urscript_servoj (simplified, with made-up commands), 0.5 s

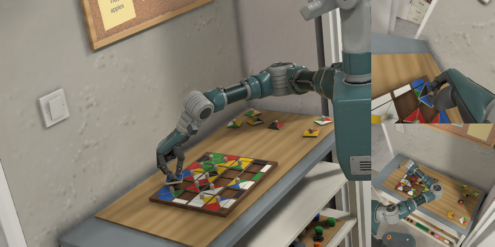R joints 75 50 -77 102 57 -65 42, 605 -144 916, 0 -1 -100, 97 23 0, 5, tips 15 36 124, 24 55 126, 6 58 125, -10 41 58, -21 41 53. Torso joints 652. Base. Camera 43 1323 1691, 30 -88 -37, -95 -26 -16
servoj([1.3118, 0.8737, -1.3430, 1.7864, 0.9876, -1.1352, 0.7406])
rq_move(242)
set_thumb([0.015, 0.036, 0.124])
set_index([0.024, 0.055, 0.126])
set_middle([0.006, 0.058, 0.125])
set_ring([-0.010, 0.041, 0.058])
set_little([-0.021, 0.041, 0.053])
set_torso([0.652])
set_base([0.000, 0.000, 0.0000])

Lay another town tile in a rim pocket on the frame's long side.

servoj([1.2488, 1.1358, -1.3233, 2.0472, 1.5290, -0.9546, -0.1555])
rq_move(255)
set_thumb([0.016, 0.043, 0.122])
set_index([0.023, 0.051, 0.124])
set_middle([0.006, 0.054, 0.124])
set_ring([-0.010, 0.042, 0.057])
set_little([-0.021, 0.041, 0.052])
set_base([0.000, 0.000, 0.0003])
